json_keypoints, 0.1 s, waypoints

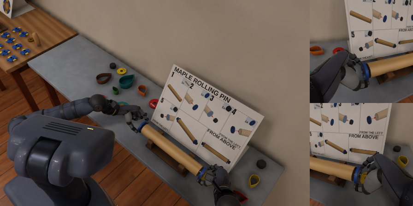R 470 -121 861, 0 65 -76, 100 1 0, 33, tips 13 14 124, 15 78 125, 7 45 63, -10 43 56, -22 42 51. L 466 219 859, 1 -65 -76, -100 0 -1, 32, tips 14 -15 124, 15 -79 125, 6 -45 63, -10 -43 56, -22 -41 51. Base. Camera 19 -274 1795, 48 44 -76, 68 -73 0
{"right": {"points": [469.9, -200.0, 951.2, 443.3, -121.6, 860.5, 495.8, -121.3, 860.6], "thumb": [13.2, 14.1, 124.1], "index": [14.9, 78.4, 125.4], "middle": [6.7, 44.8, 63.0], "ring": [-10.3, 42.8, 55.5], "little": [-22.1, 42.1, 50.6]}, "left": {"points": [465.1, 297.1, 949.8, 439.7, 218.5, 858.9, 492.0, 218.7, 859.2], "thumb": [14.1, -15.1, 124.4], "index": [15.3, -79.5, 125.5], "middle": [6.2, -45.1, 63.0], "ring": [-10.0, -43.0, 55.6], "little": [-21.8, -41.5, 50.9]}, "base": [0.0, 0.0, 0.000]}

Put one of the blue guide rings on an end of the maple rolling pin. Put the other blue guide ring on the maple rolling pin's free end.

{"right": {"points": [469.3, -191.1, 952.4, 449.7, -113.3, 861.1, 487.9, -112.7, 861.4], "thumb": [14.3, 24.1, 123.1], "index": [16.5, 67.4, 124.3], "middle": [6.7, 43.8, 64.2], "ring": [-10.7, 42.3, 56.1], "little": [-21.4, 41.1, 51.2]}, "left": {"points": [464.0, 290.5, 950.3, 447.0, 211.7, 859.5, 484.2, 212.2, 859.7], "thumb": [15.4, -25.9, 123.3], "index": [15.4, -68.8, 124.4], "middle": [6.2, -44.5, 62.9], "ring": [-10.1, -43.3, 55.4], "little": [-21.2, -40.7, 51.5]}, "base": [0.1, 0.0, 0.000]}
